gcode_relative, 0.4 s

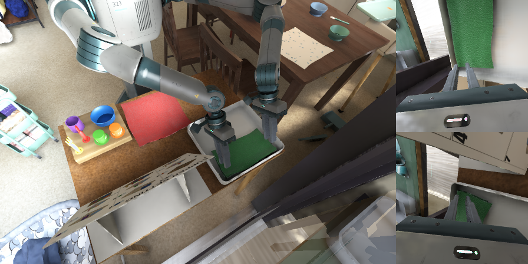R 841 35 60, 52 0 -85, -85 0 -52, 22. L 844 257 62, 52 0 -86, -86 0 -52, 22. Base. Camera 1026 -227 750, -43 30 -85, 51 86 5

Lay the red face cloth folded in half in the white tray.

T1 G91 G1 X-72.7 Y-24.6 Z17.6 A0.0 B3.0 C-0.6 S22.1
T2 G91 G1 X-75.6 Y-45.8 Z6.7 A0.2 B6.4 C-0.1 S22.1
